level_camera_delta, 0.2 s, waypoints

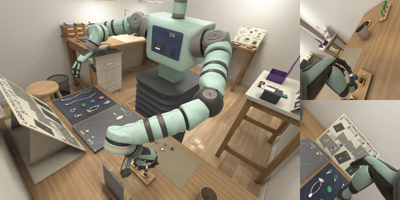R -283 364 702, 0 100 0, -69 0 -72, 81, tips 13 -10 103, 18 89 104, 3 90 105. L 43 528 318, 0 100 0, -93 0 -37, 1, tips 15 -28 90, 18 -47 91, 6 -38 53. Base. Camera 582, 6 57 82, 99 -10 0

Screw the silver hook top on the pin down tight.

R500500500t500500500 L500501500500500500499t503487493i501512493m500500500 B500500500
